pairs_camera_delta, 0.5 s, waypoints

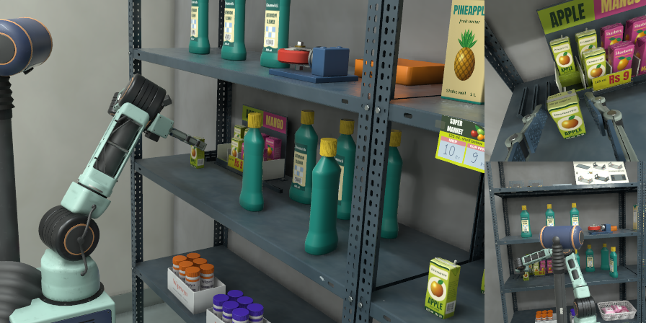R -155 -61 1979, 72 36 59, 54 23 -81, 66. Base. Camera 532, 3 -97 -25

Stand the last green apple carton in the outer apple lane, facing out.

position x=-2 y=-5 z=-3 rotation rx=-0.2 ry=-0.4 rz=+0.2 | base forward=+0 left=+0 turn_left=+0.0
